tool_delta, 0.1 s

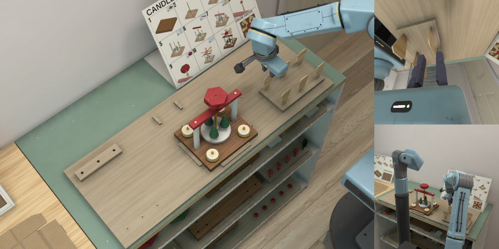R 194 1265 1022, 13 98 12, -64 0 77, 22. Base. Camera 1400, -4 84 54, 100 5 0

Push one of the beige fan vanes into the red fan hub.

R501499507
